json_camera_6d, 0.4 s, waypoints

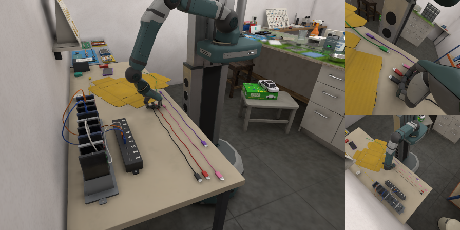R -107 -30 1135, -18 78 60, 96 1 27, 0, tips 18 41 106, 19 56 107, 6 44 71. Base. Camera 556, 0 -86 -51
{"arm": {"position": [-0.107, -0.030, 1.135], "rotation": [-0.206, -0.629, 0.750, 0.962, 0.010, 0.273], "gripper": 0.000, "thumb": [0.018, 0.041, 0.106], "index": [0.019, 0.056, 0.107], "middle": [0.006, 0.044, 0.071]}, "base": [0.000, 0.000, 0.000]}

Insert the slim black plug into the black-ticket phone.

{"arm": {"position": [-0.108, -0.041, 1.130], "rotation": [-0.207, -0.628, 0.750, 0.962, 0.010, 0.273], "gripper": 0.000, "thumb": [0.019, 0.051, 0.100], "index": [0.021, 0.047, 0.103], "middle": [0.006, 0.044, 0.069]}, "base": [0.000, 0.000, 0.000]}
